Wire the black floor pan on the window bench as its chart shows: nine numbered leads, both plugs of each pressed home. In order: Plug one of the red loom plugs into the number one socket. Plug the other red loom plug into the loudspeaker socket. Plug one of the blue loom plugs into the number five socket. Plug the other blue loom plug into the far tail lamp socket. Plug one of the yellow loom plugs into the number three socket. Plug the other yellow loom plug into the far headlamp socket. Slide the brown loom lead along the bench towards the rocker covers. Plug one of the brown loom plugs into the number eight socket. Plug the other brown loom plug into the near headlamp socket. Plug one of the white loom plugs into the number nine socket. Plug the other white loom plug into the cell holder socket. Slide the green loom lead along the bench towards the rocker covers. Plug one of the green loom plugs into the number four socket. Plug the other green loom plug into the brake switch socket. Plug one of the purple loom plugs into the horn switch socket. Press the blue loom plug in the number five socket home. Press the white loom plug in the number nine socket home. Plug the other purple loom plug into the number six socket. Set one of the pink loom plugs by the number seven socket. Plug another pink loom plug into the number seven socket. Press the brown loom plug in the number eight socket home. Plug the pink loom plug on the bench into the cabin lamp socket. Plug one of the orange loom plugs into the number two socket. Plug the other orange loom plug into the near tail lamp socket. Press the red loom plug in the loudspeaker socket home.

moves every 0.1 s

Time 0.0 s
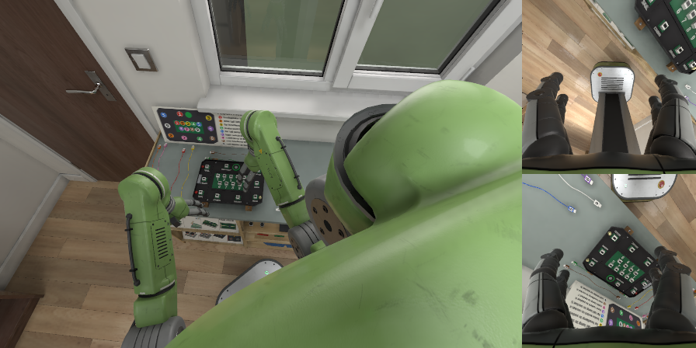C560 R498664344500600500420500440126t518426647i518574647m482574647r482426647e530625278 L438664299500600500579500561126t518574647i518426647m482426647r482574647e451626227

R500499499 L500499499
R501499500
R502500503502498498500
R504501508505495496500 L501500499
R506501515507492494500
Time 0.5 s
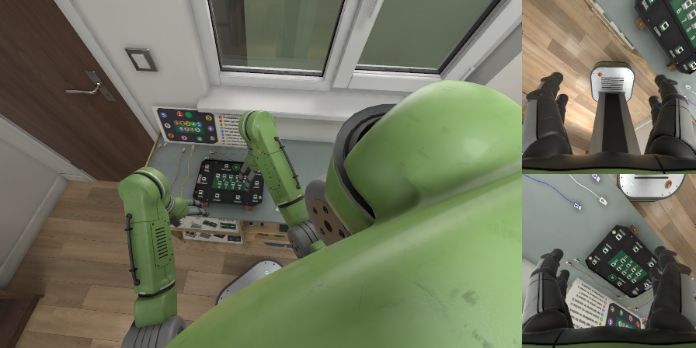C560 R499665346504600504423505436126t518426647i518574647m482574647r482426647e530625278 L438664300500600500579500561126t518574647i518426647m482426647r482574647e451626228

R508500523510489491500e498500504
R508499530513486489500e497498505
R506496536516483487500e496499505
R503492542518480485500e495500506
R497487548521477484500e494500506
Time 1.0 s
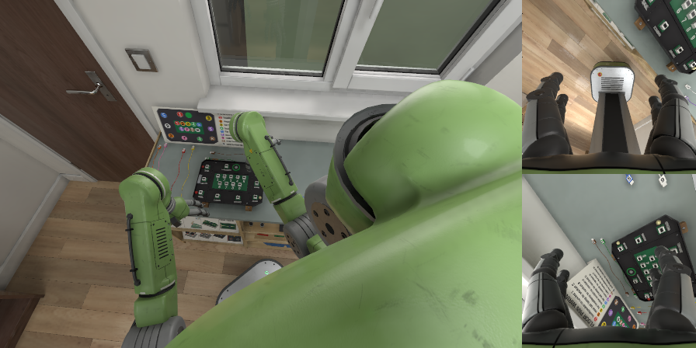C560 R502663366520593532449538423126t518426647i518574647m482574647r482426647e528625281 L438665299500600500579500561126t518574647i518426647m482426647r482574647e451626227

R490482551523475483500e494500506
R481475552524473483500e493500506
R471469551525472483500e492500506
R462465547526471483500e492500506
R453462541526471484500e492500505
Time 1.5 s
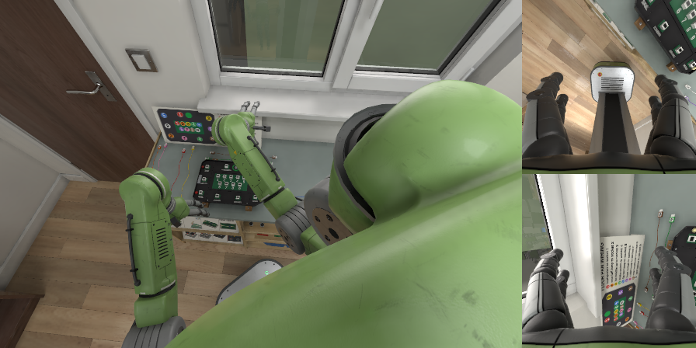C560 R485646395516560579508579439126t518426647i518574647m482574647r482426647e522624287 L438665299500600500579500561126t518574647i518426647m482426647r482574647e451626227

R446461533526471486500e493498504 Le500501500
R442461524525471487500e493499503
R441463515524472488500e493500502
R441466507522475490500e493500502
R445469500520477491500e494498502 Le500501500
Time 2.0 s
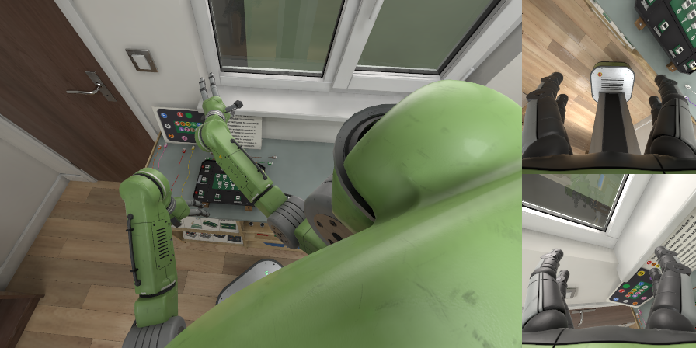C560 R458629404487527595542589480126t518426647i518574647m482574647r482426647e519624288 L438665299500600500579500561126t518574647i518426647m482426647r482574647e451627227

R451474495517480493500e495500502
R459479493514483494500e496500501
R468484493511487496500e497500501
R478489493507490497500e498500501
R489494495504494499500e499500500
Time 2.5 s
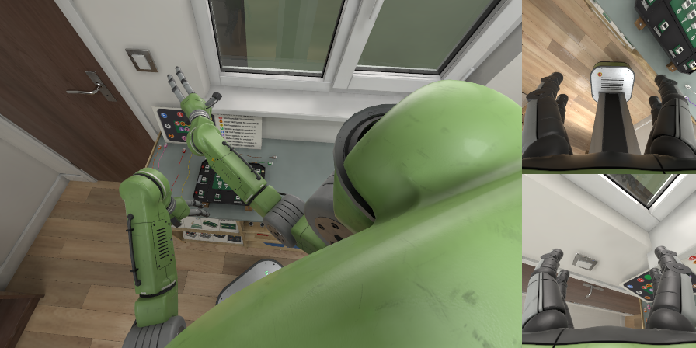C560 R440620401467511594551585508126t518426647i518574647m482574647r482426647e517623289 L438665299500600500579500561126t518574647i518426647m482426647r482574647e451627227

Re500500500
hold
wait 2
R500499499
R501498498
hold
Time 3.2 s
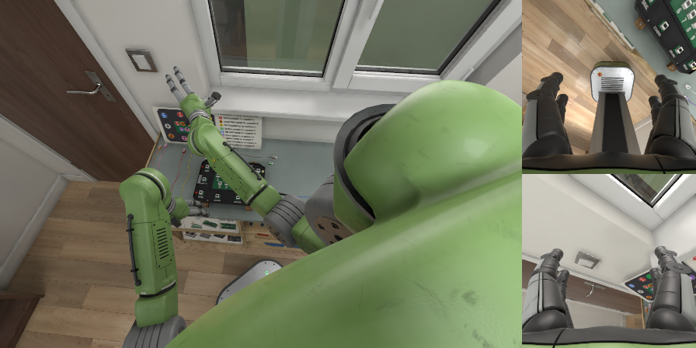C560 R440620400466510593551586509126t518426647i518574647m482574647r482426647e517623289 L438665299500600500579500561126t518574647i518426647m482426647r482574647e451627227

hold
hold
hold
R500496500502500499500
R501490502506499496500
R501481504510498493500
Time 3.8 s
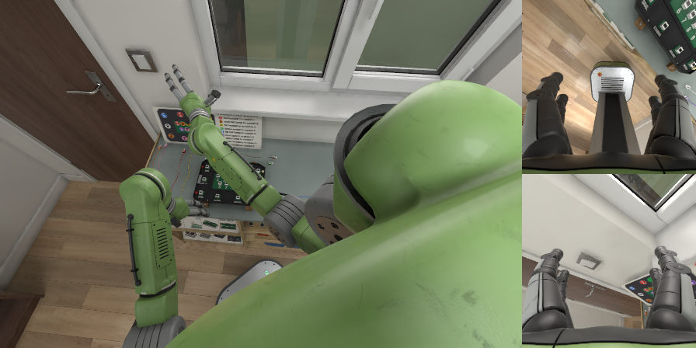C560 R440617401465506593554583514126t518426647i518574647m482574647r482426647e517623289 L438665299500600500579500561126t518574647i518426647m482426647r482574647e451627227

R501473506514497490500
R501466506519496486500
R501461506524495482500
R500458504528495478500
R499456501531495475500
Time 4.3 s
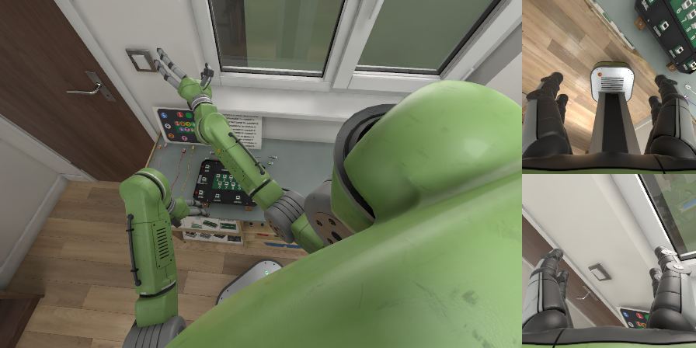C560 R439598404456482588573551547126t518426647i518574647m482574647r482426647e517622291 L438665299500600500579500561126t518574647i518426647m482426647r482574647e451627227

R498457497533495471500
R496460494536496467500
R495467491538497463500
R494476489540497460500
R495486488540498457500
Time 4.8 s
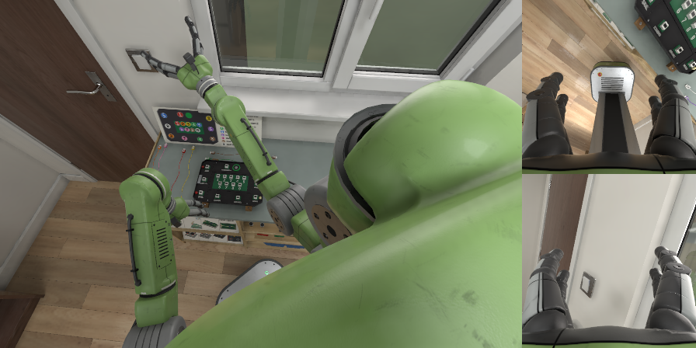C560 R436581400433466565574462556126t518426647i518574647m482574647r482426647e518621295 L438665299500600500579500561126t518574647i518426647m482426647r482574647e451627227

R497500489540498455500
R500513492539497452500
R507525496538497450500
R515534500536497449500
R525543504532496449500
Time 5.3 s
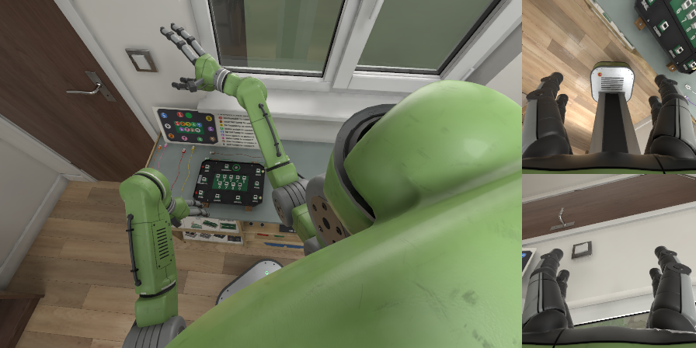C560 R439593398412498548505400506126t518426647i518574647m482574647r482426647e521622300 L438665299500600500579500561126t518574647i518426647m482426647r482574647e451627227

R536548508528495449500
R546551510524494449500
R555549511520494450500
R562545510515494452500
R567539508511494455500
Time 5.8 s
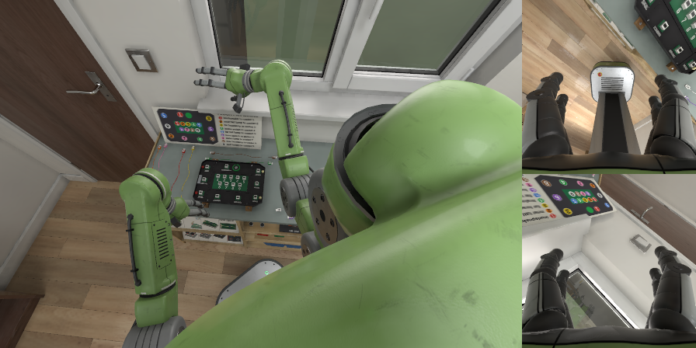C560 R466620403430552548430436467126t518426647i518574647m482574647r482426647e525620304 L438665299500600500579500561126t518574647i518426647m482426647r482574647e451627227

R569534505507494458500
R567527501504494462500
R562520499501495467500
R556515497499496472500
R547510495498497477500
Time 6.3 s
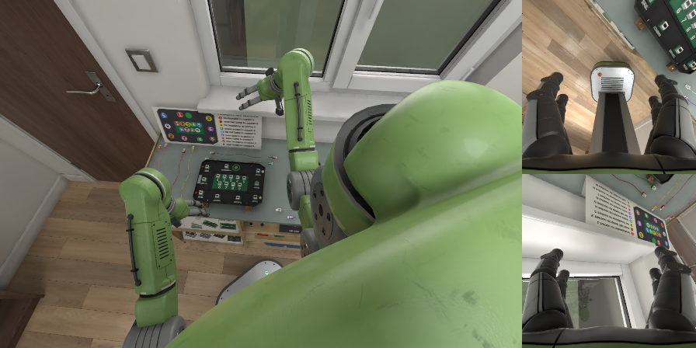C560 R500633404465581546411487456126t518426647i518574647m482574647r482426647e528617307 L438665299500600500579500561126t518574647i518426647m482426647r482574647e451627227

R536506495498498482500
R525503496498499488500
R513501497499499493500
R504500498
hold
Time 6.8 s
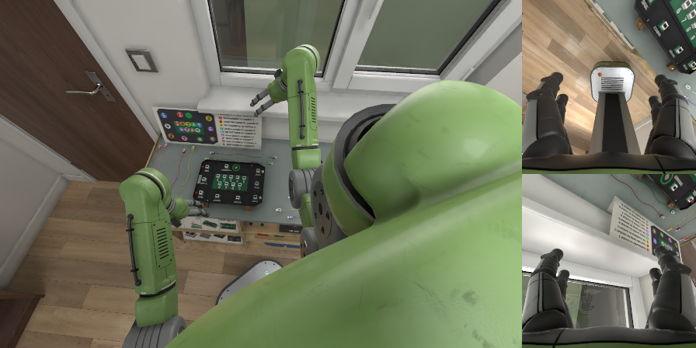C560 R510635403477587544411500454126t518426647i518574647m482574647r482426647e529616307 L438665299500600500579500561126t518574647i518426647m482426647r482574647e451627227

R499499498
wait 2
L495501498500500502500
L483505496499500506500
L467510494497500512500
L450514491495501519500
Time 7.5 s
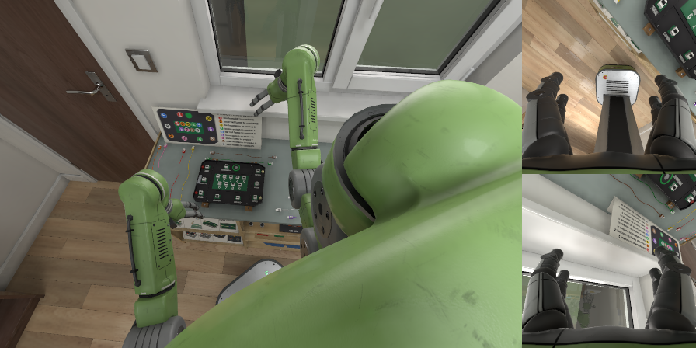C560 R509635403477587544411500454126t518426647i518574647m482574647r482426647e529616307 L431667298492600498579508561126t518574647i518426647m482426647r482574647e450627227

L435514488493502525500
L424510483490504531500
L416503479487506535500
L413495478484509537500
L414487479480513539500
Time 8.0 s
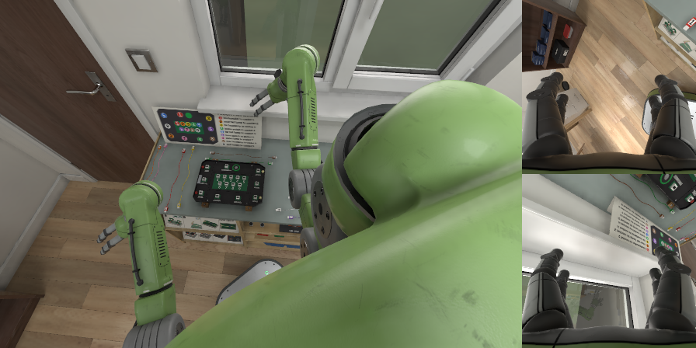C560 R509635403477587544411500454126t518426647i518574647m482574647r482426647e529616307 L390670289443580482566558547126t518574647i518426647m482426647r482574647e449631227

L420479482476516539500
L430474489473519537500
L442474499471521534500
L455478508469523530500
L467485516468524526500
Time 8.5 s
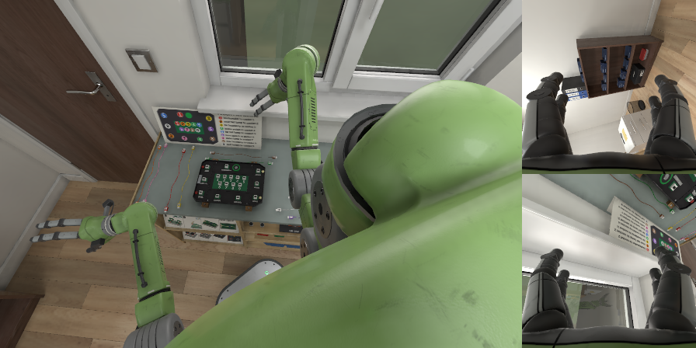C560 R509635403477587544411500454126t518426647i518574647m482574647r482426647e529616307 L355658286404523484524597491126t518574647i518426647m482426647r482574647e448635226

L478494521468524521500
L486503523470522516500
L493510522474520512500
L497514519478517508500
L500514515482514506500
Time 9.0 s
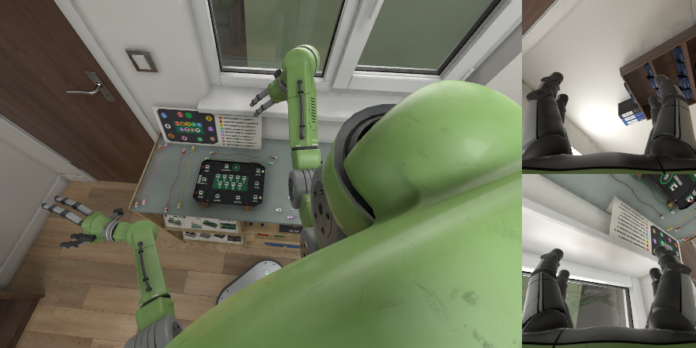C560 R509635403477587544411500454126t518426647i518574647m482574647r482426647e529616307 L348659298401497515488581443126t518574647i518426647m482426647r482574647e447637225

L501510510487510504500
L501506505
L500502501498502500500
hold
hold
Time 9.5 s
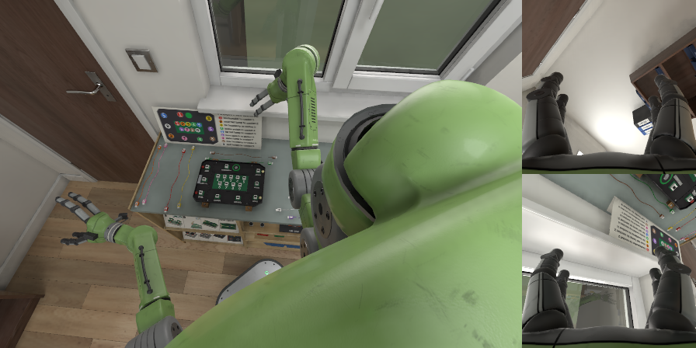C560 R509635403477587544411500454126t518426647i518574647m482574647r482426647e529616307 L348662301403496524480573435126t518574647i518426647m482426647r482574647e447638224

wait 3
L501499498
hold
hold
L500499499
hold
hold
L500499500
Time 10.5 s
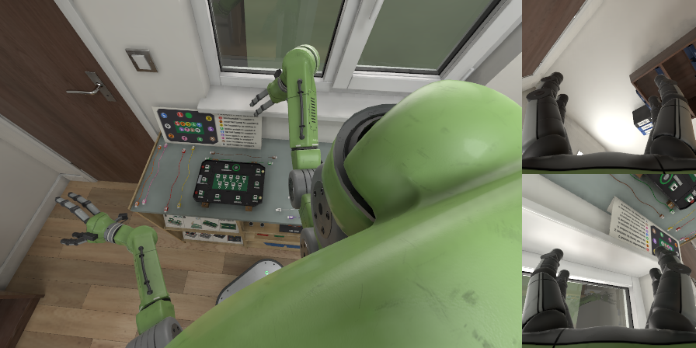C560 R509635403477587544411500454126t518426647i518574647m482574647r482426647e529616307 L348662301403496525480574435126t518574647i518426647m482426647r482574647e447638224

L499497503500502500500
L499494507499504501500
L498491512498506502500
L497488518498509502500
L497485522498511502500
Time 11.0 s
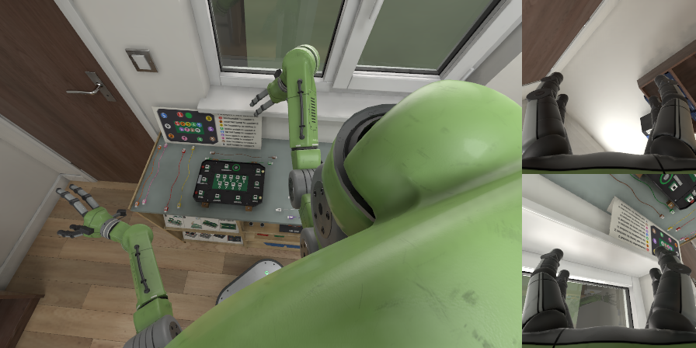C560 R509635403477587544411500454126t518426647i518574647m482574647r482426647e529616307 L347658308406494535472571436126t518574647i518426647m482426647r482574647e447637225

L498483525496513502500
L500482528495515502500
L501481530494517503500
L502481531493518503500
L504481530491520503500
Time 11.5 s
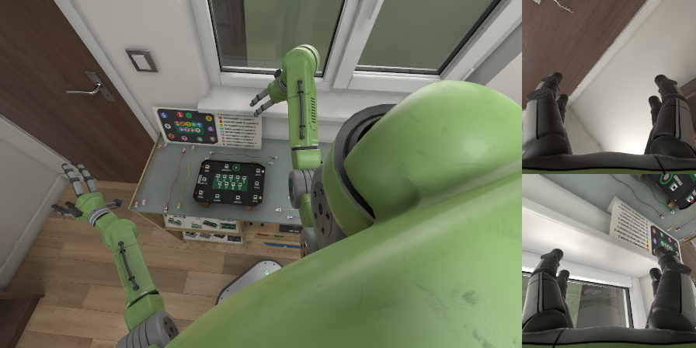C560 R509635403477587544411500454126t518426647i518574647m482574647r482426647e529616307 L347648325420495559451563439126t518574647i518426647m482426647r482574647e444636227

L506483528490521503500
L508484525488521503500
L509487520486520502500
Re500499501 L508490514485520502500e491492504
L507494507483519502500e490495503
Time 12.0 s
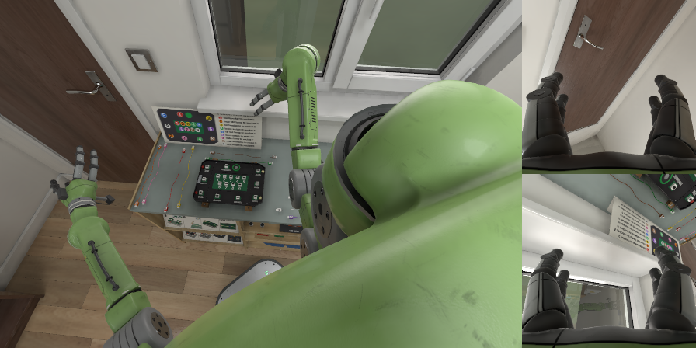C560 R509634403477587544411500454126t518426647i518574647m482574647r482426647e529615307 L352642336445509583429547448126t518574647i518426647m482426647r482574647e440631229

L503497498482517501500e489494503
L498499489481514500500
L494504479479511499500e488492501
L489505469478508498500e487493501
L485506460478505497500e487493500
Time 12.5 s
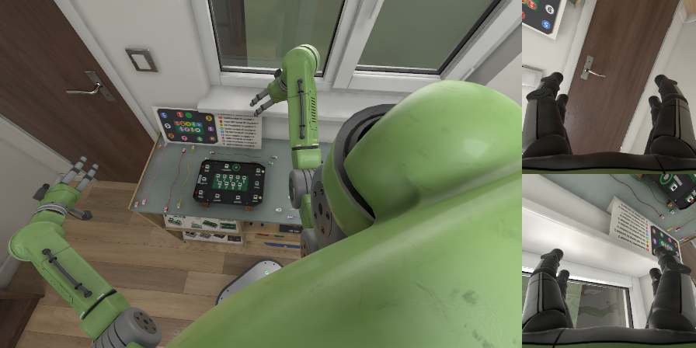C560 R509635403477587544411500454126t518426647i518574647m482574647r482426647e529616307 L350644327463540584419530450126t518574647i518426647m482426647r482574647e435628229

L482506453477502496500e487492499
L481506447477499496500e486492498
L481504443478496495500
L482503441479495495500
L484501442480494496500
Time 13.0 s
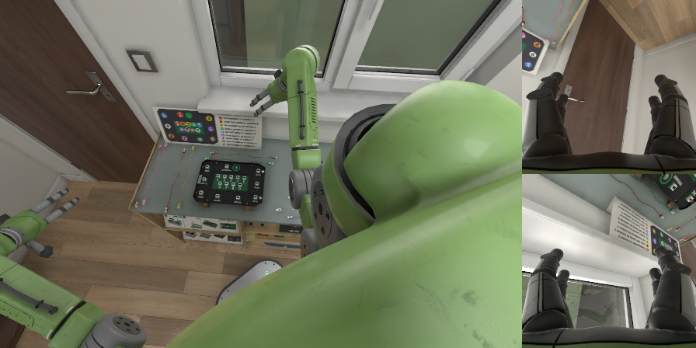C560 R510635403477587544411500454126t518426647i518574647m482574647r482426647e530616307 L341648299465571561423515438126t518574647i518426647m482426647r482574647e430624227

L486500445481493497500e491493498
L489499449484493497500e492495498
L492498455486494497500e493496498
L494496463489494497500e493495499
L496496471491495498500e494497499
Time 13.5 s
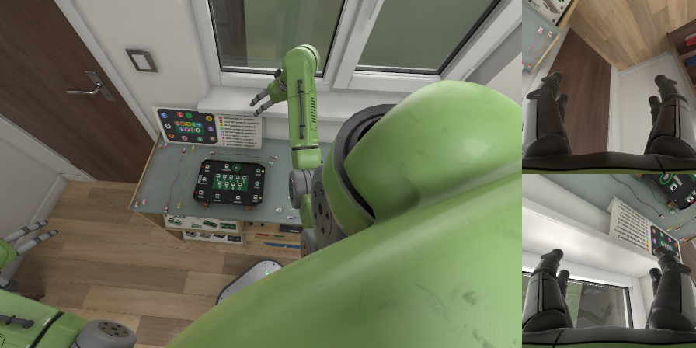C560 R510635403477587544411500454126t518426647i518574647m482574647r482426647e530616307 L336648275463585538431503428126t518574647i518426647m482426647r482574647e427622225

L498497480494497499500
L499499489
hold
L501500500499500500500
hold
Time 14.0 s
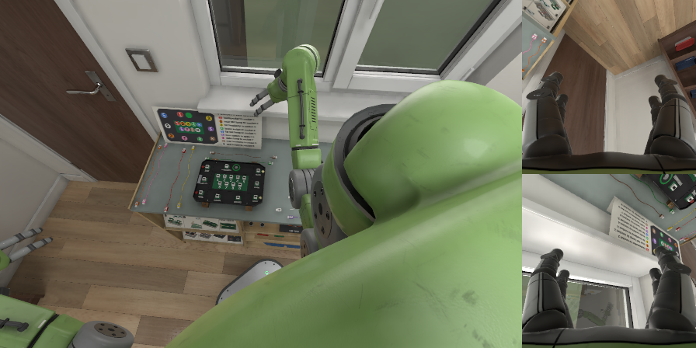C560 R510635403477587544411500454126t518426647i518574647m482574647r482426647e530616307 L336647271463587534432500427126t518574647i518426647m482426647r482574647e426621225

hold
L500499499
hold
B502503495
B506510485
B511519472
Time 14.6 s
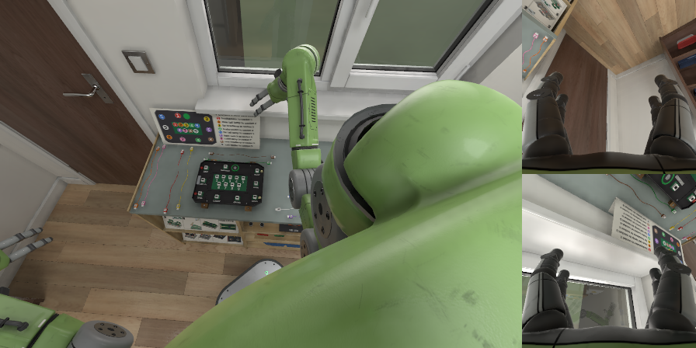C560 R509635403477587544411500454126t518426647i518574647m482574647r482426647e528616307 L335647271463586534432499427126t518574647i518426647m482426647r482574647e426621224

B515528460
B520536449
B525542439
B529547431
L500500500 B531551425
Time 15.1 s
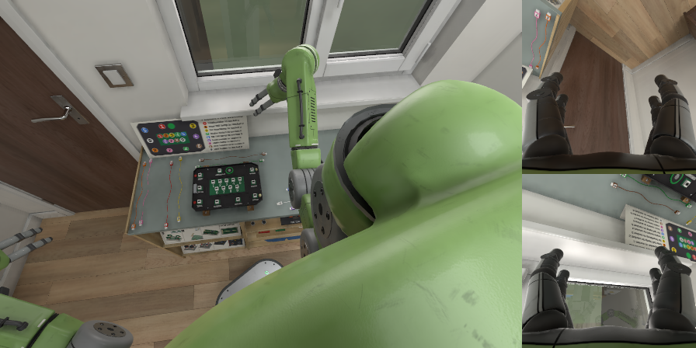C560 R509635404477587544411500454126t518426647i518574647m482574647r482426647e530616309 L335647272463587534432500427126t518574647i518426647m482426647r482574647e429621224

B533553421
B534554419
B534554419
B533553421
B531550426
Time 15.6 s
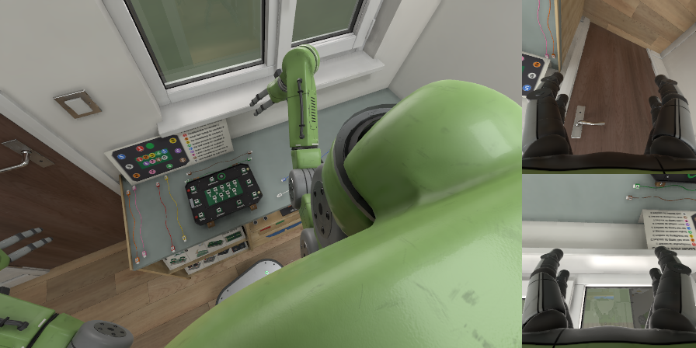C560 R510635404477587544411500454126t518426647i518574647m482574647r482426647e531616309 L336648272463587534432500427126t518574647i518426647m482426647r482574647e430621224

B528546433
B524540441
B519533451
B514525463
B509517475
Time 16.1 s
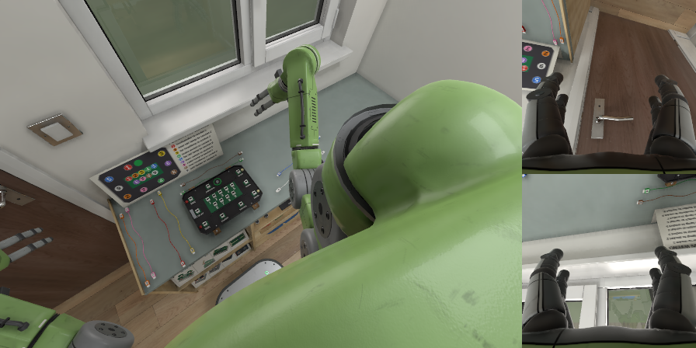C560 R510635403477587544411500454126t518426647i518574647m482574647r482426647e531616307 L336648271463587534432500427126t518574647i518426647m482426647r482574647e429621224

B505508488
hold
hold
hold
hold
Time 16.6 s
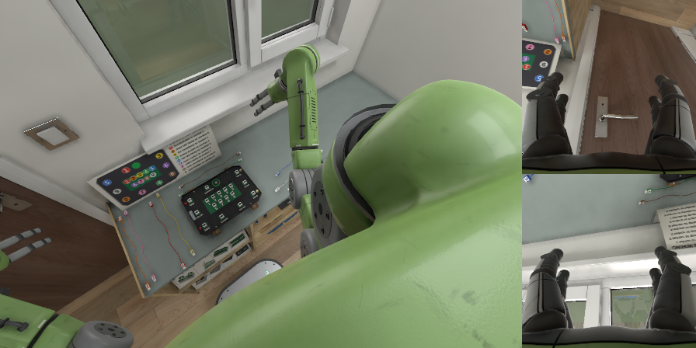C560 R509635403477587544411500454126t518426647i518574647m482574647r482426647e529616307 L335647271463587534432499427126t518574647i518426647m482426647r482574647e426621225

hold
hold
R500502499 L500502499
R501507499e500508500 L501507499e500508500
R502514499e500516501 L502514499e499516500
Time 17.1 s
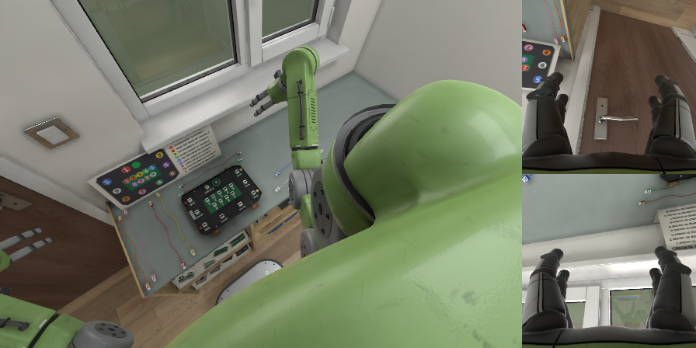C560 R510635403477587544411500454126t518426647i518574647m482574647r482426647e530615307 L336648271463587534432500427126t518574647i518426647m482426647r482574647e426620225

R501521499e500522501 L501521499e499522500
R501526499e500524499 L500525499e500523500
R500528499e500524499 L500527499e501524500
R500524499e500523500 L501524499e500523500
R500522499e500523501 L501523499e500523500
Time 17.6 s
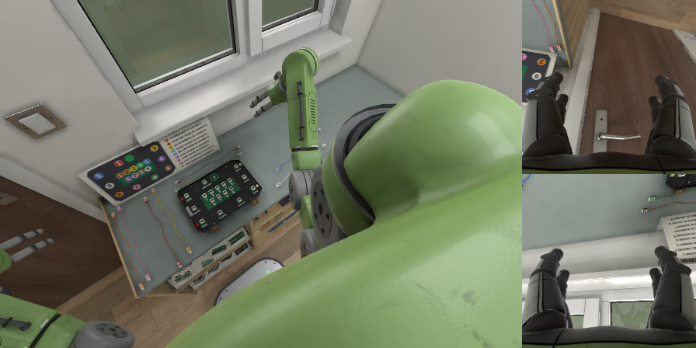C560 R510636403477587544411500454126t518426647i518574647m482574647r482426647e530615306 L336649271463587534432500427126t518574647i518426647m482426647r482574647e427620225

R501521499e500523501 L501522499e499523500
R501522499e500523501 L501523499e499524500
R501521499e500522501 L500521500e499523501
R500522499e500522501 L500521499e499522501
R500521499e500522501 L500521499e499521500
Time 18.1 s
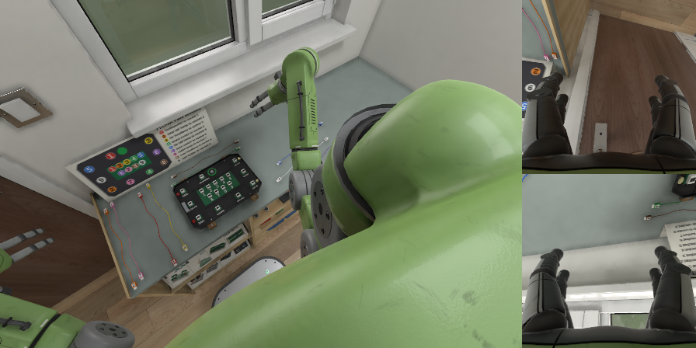C560 R510636403477587544411500454126t518426647i518574647m482574647r482426647e530615306 L335649271463587534432500427126t518574647i518426647m482426647r482574647e426620225

R500521499e500522501 L501521499e500522500
R501521499e500522501 L501521499e500522500
R501519500e500521502 L501519499e499521501
R501513500e500517503 L500513499e498518501
R500506499 L500506500
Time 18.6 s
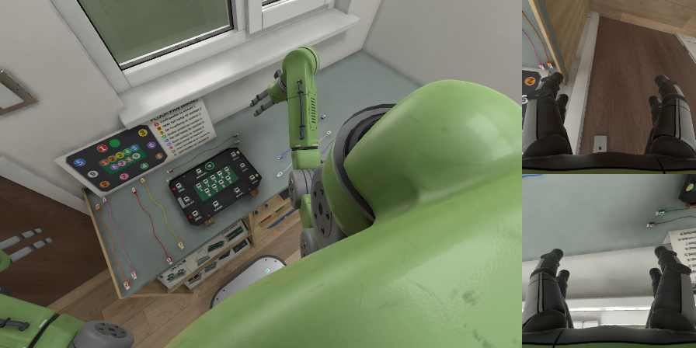C560 R510635403477587544411500454126t518426647i518574647m482574647r482426647e530615307 L335647271463587534432499427126t518574647i518426647m482426647r482574647e426621225

hold
hold
R501500499
L501500499
Rt500496498i500504498m500498499r500502499
Rt500484491i500516492m500495501r500505501
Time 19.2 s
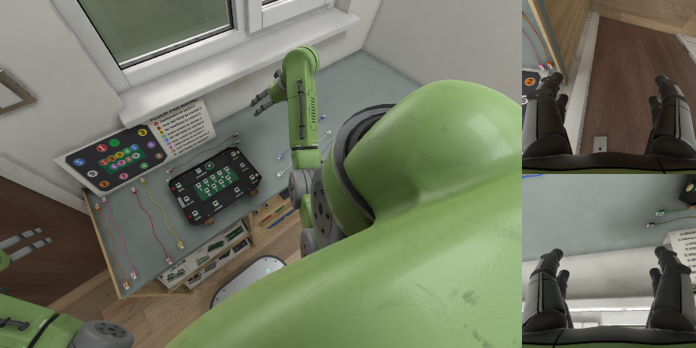C560 R509635403477587544411500454126t518425646i518574646m482573647r482427647e529616307 L335648271463587534432500427126t518574647i518426647m482426647r482574647e426621225

Rt500477485i500518490m500481505r500519505
Rt500480487i500517490m500481505r500519505
Ri500516488m500481504r500519504
Ri500512491m500481502r500519502
Ri500509493m500481501r500519501
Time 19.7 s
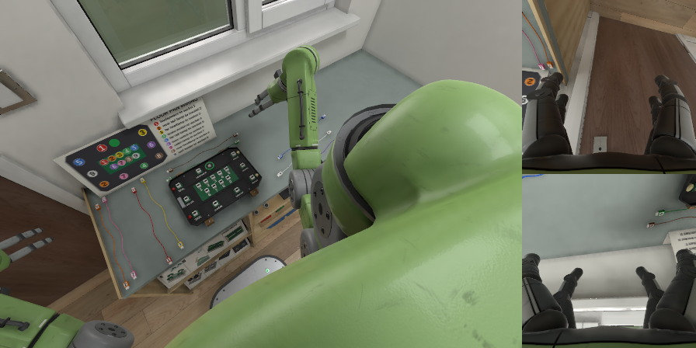C560 R509635403477587544411500454126t518401631i518599632m482550652r482450652e529616307 L335648271463587534432500427126t518574647i518426647m482426647r482574647e426621225

Ri500505496m500481500r500519500
Rm500481499r500519499
Rm500484498r500516498
Rm500488497r500512497
Rm500491497r500509497
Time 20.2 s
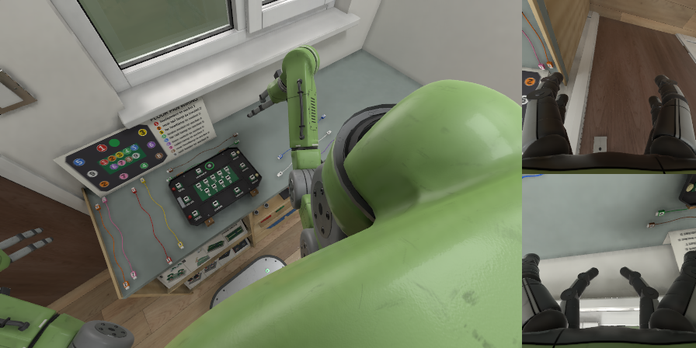C560 R509635403477587544411500454126t518401631i518603628m482524650r482476650e529616307 L335648271463587534432500427126t518574647i518426647m482426647r482574647e426621225

Rm500493497r500507497
Rt500499499m500495497r500505497
R495500497499500501500
R488502495496499502500
R475504490493499503500
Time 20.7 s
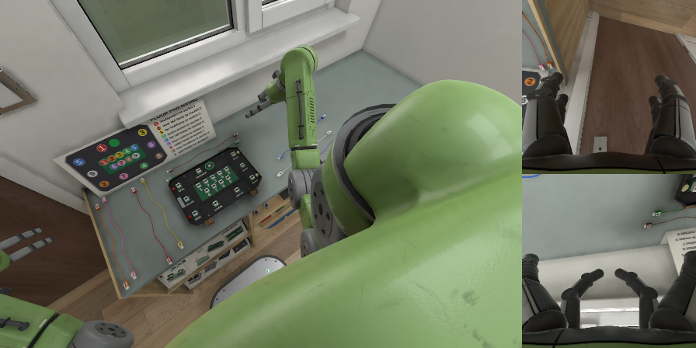C560 R507636402476587542411498454126t518401631i518603628m482516646r482484646e529615307 L335648271463587534432500427126t518574647i518426647m482426647r482574647e426621225

R463505486490498504500
R452507481486498505500
R445509478483497507500
R442509474482497506500
R443510470482497505500
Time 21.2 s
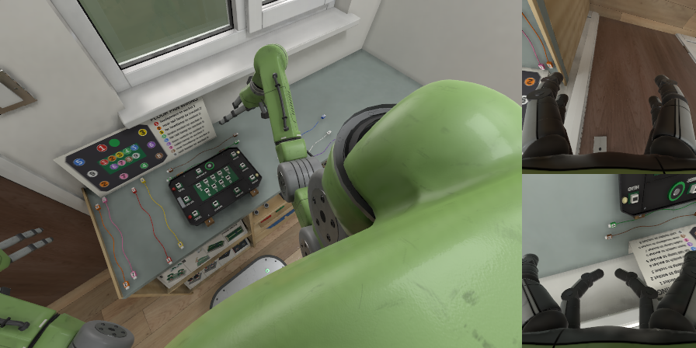C560 R482640392467593518414479454126t518400630i518603628m482516646r482484646e522610311 L336648271463587534432500427126t518574647i518426647m482426647r482574647e426621225

R445509465482497504500
R448509462481498502500
R451509459481498500500
R453510456481497499500
R455510453481497498500
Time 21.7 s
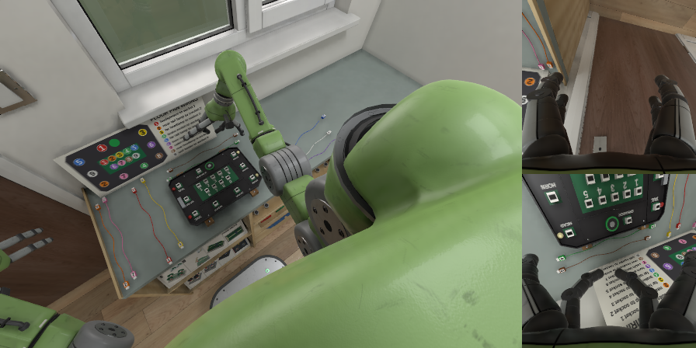C560 R453646368467593483416463461126t518400630i518603628m482516646r482484646e510602313 L336648271463587534432500427126t518574647i518426647m482426647r482574647e426621225

R458510451481498497500
R462510449481498495500
R465511446482497493500
R468510444483497492500e475496498
R471510442483497491500e475502497
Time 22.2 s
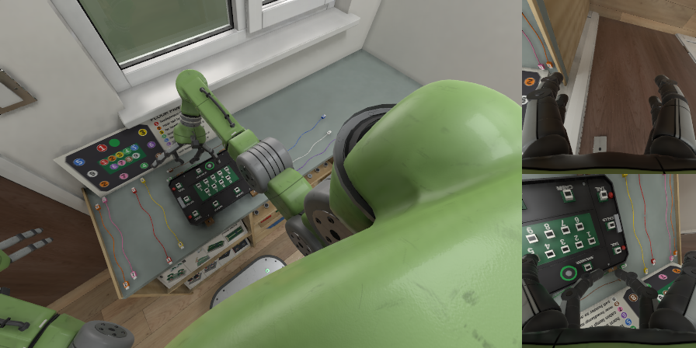C560 R436651343477587456413462469126t518400630i518603628m482516646r482484646e501598312 L336648271463587534432499427126t518574647i518426647m482426647r482574647e427621225

R475509441483497489500e475505495 Le498501501
R478508440484497488500e474506494 Le499498501
R482508439485497486500e475506491 Le500497500
R486508437486496485500e475504489 Le500497500
R490510437488496484500e475505487 Le500497500
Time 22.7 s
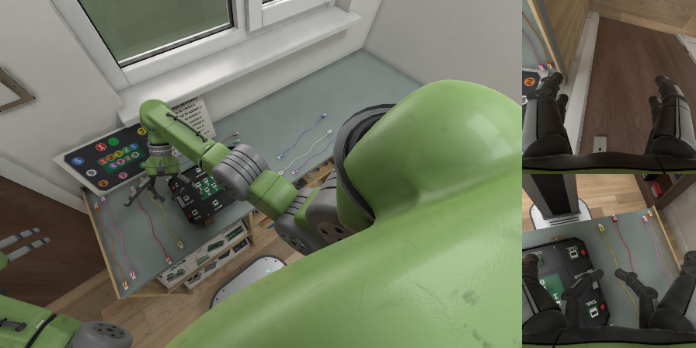C560 R426654311500575434407476472126t518400630i518603628m482516646r482484646e488599307 L336647271463587534432500427126t518574647i518426647m482426647r482574647e427620225

R493513437489496484500
R497518441490496484500
R499521448491496485500
R501523460494497488500
R501521472496498492500
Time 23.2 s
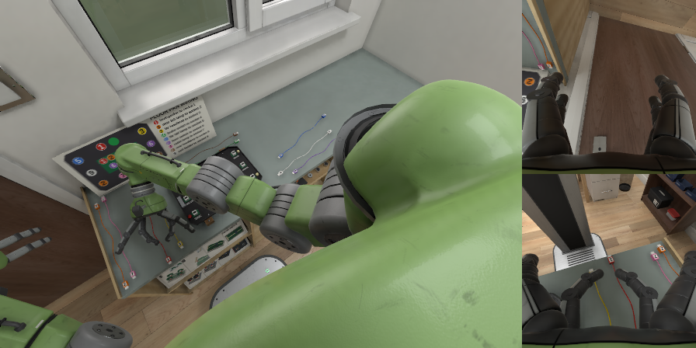C560 R425663283525560424405497467126t518400630i518603628m482516646r482484646e476600301 L336647271463587534432500427126t518574647i518426647m482426647r482574647e427619225

R501517484498499496500
R501512494
R501506499
R502502500
hold
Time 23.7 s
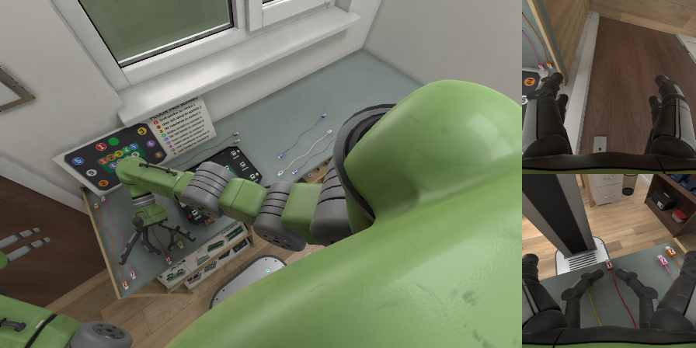C560 R425669279528557423406500466126t518400630i518603628m482516646r482484646e473603300 L336647271463587534432500427126t518574647i518426647m482426647r482574647e427619225

hold
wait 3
R502499500
R502499501
hold
hold
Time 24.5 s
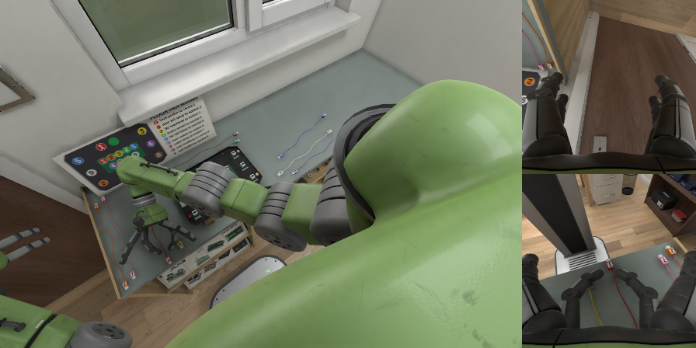C560 R425669279527558423406500467126t518400630i518603628m482516646r482484646e474603300 L336647271463587534432500427126t518574647i518426647m482426647r482574647e427619225

hold
R502502497498500500500
R503504494497500499500e499506500
R505508490495501499500
R505510488494501498500
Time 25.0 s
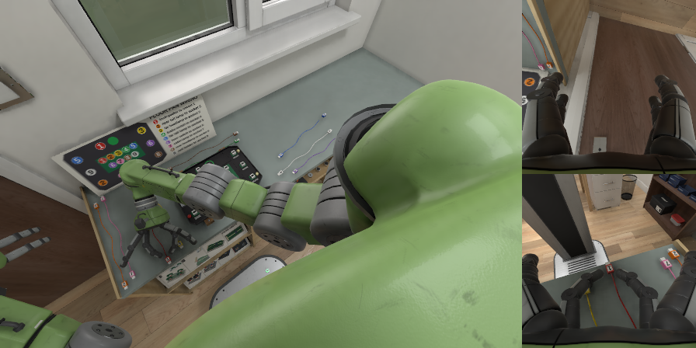C560 R426671276528553420405500467126t518400630i518603628m482516646r482484646e474605299 L336646271463587534432500427126t518574647i518426647m482426647r482574647e427619225

R505511490
R504509494498500500500
R503507496499500500500
R502504498
Rm500500501
